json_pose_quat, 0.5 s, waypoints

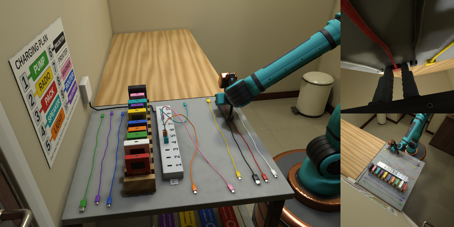R 459 -226 815, 0 -81 -58, 100 0 0, 15. Base. Camera 774 774 1399, -6 -85 -53, -99 10 -4
{"arm": {"position": [0.459, -0.226, 0.815], "rotation": [0.323, 0.628, 0.631, -0.322], "gripper": 0.015}, "base": [0.000, 0.000, 0.000]}

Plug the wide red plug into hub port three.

{"arm": {"position": [0.508, -0.169, 0.904], "rotation": [0.213, 0.438, 0.790, -0.371], "gripper": 0.000}}
